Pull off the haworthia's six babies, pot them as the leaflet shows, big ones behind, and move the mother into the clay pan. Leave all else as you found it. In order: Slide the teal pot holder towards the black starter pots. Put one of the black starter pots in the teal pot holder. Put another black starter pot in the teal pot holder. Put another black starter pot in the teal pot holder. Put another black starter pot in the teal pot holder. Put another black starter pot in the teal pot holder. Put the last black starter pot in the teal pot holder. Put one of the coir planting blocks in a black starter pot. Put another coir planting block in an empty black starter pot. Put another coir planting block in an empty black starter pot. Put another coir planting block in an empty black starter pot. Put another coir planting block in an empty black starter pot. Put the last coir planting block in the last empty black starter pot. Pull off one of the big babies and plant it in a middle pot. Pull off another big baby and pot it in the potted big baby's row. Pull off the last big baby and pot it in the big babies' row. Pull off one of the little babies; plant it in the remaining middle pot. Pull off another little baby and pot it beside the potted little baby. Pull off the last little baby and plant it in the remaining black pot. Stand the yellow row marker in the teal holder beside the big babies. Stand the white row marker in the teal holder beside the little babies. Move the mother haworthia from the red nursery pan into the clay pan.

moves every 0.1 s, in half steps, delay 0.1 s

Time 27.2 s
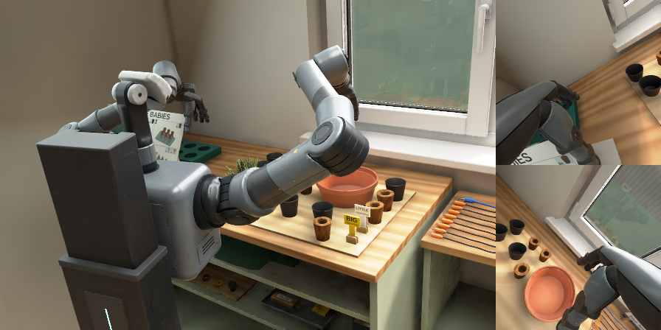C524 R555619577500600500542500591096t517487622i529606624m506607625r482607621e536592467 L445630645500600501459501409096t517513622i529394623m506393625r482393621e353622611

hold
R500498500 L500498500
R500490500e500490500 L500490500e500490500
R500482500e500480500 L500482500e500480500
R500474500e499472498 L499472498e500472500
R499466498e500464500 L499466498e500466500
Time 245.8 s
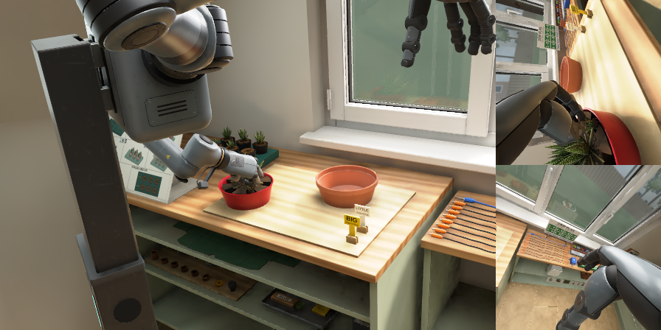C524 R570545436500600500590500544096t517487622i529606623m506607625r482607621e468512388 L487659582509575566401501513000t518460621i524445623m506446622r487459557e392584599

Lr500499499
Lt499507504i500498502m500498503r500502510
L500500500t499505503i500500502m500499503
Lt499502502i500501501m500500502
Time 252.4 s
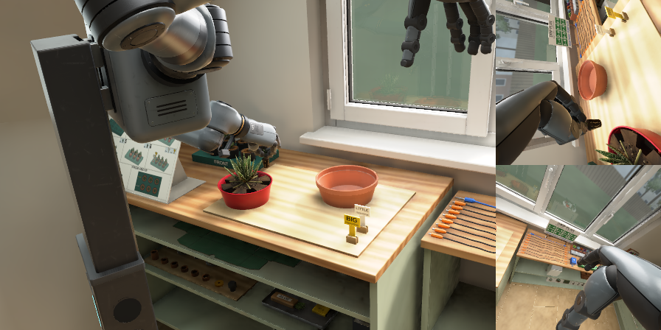C524 R569545436500600500590500544096t517487622i529606623m506607625r482607621e468512388 L504634579502575567400500504001t517463623i524448623m506444625r486457557e401592597

L553450548500498500500
L526446569501496502500i500504498m500509496
L500446584499496504500t499489496i500505498
L483450591500498506500t500487495i500506498m500510495e475446546
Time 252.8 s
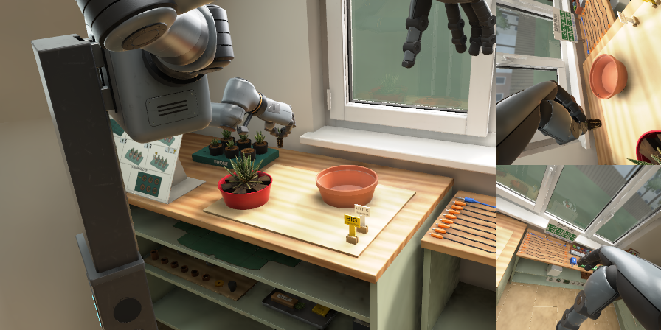C524 R570546435500600500590500544096t517487622i529606623m506607625r482607621e468512388 L514623591500575567400498502001t517463623i524448623m506444625r486457557e411592600

L471458593499498511500t500486495m500511495e464436545
L465464595500496513500e459434536
L461476596499496511500e456434527
L462490598499496509500e455438518
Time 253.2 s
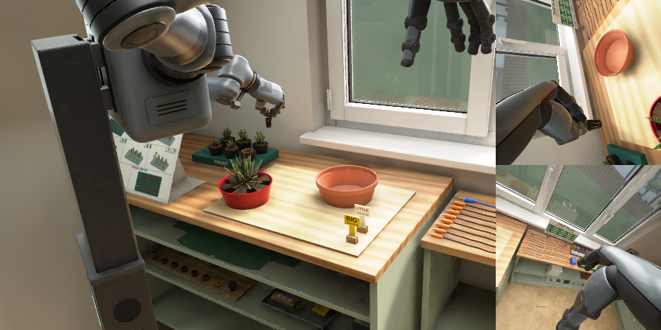C524 R570546436500600500590500544096t517487622i529606623m506607625r482607621e468512388 L505614615491575566401489500000t517463623i524449623m506444625r486457557e400575610

L463506600500494506500e459448509
L464522598501490502500e463462501
L465538595501488497500e466480492
L466548591502488493500e471500482
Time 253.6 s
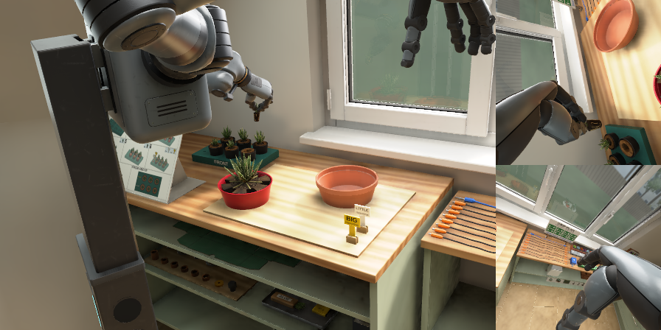C524 R569546436500600500590500544096t517487622i529606623m506607625r482607621e468512388 L498617634486575565401486494000t517463623i524449623m506444625r486457557e394568611

L468558584503488489500
L471566579505488488500
L472570578505488488500
L474574576505488488500
